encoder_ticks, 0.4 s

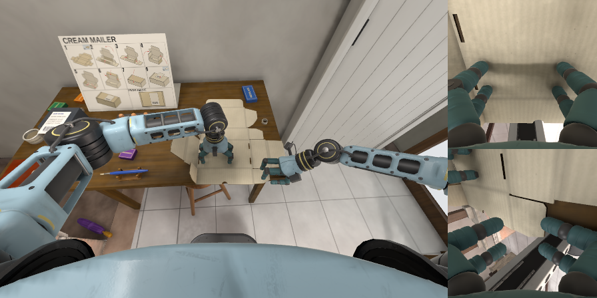R joints 71 70 -108 114 -62 37 -73, 354 -149 18, -4 69 -72, -4 -72 -69, 39, tips 19 -28 112, 19 27 112, -19 28 112, -19 -28 112. L joints 67 21 -89 91 -112 84 -18, 435 28 16, 0 0 -100, 0 -100 0, 85, tips 19 50 131, 19 -51 131, -19 -51 131, -19 51 131. Torso joints 676. Base. Head 0 58. Camera 119 -2 582, 53 0 -85, 0 -100 0
2851,2847,820,3345,1340,2464,1217,39,19,-28,112,19,27,112,-19,28,112,-19,-28,112,2812,2284,1035,3088,776,2998,1841,85,19,50,131,19,-51,131,-19,-51,131,-19,51,131,676,0,0,2048,2048,2708

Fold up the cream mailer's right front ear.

2860,2850,822,3359,1332,2468,1232,41,19,-28,112,19,29,114,-19,28,112,-19,-28,112,2804,2283,1029,3080,770,2988,1837,86,19,52,131,19,-50,131,-19,-49,132,-19,50,132,675,0,0,2048,2047,2706
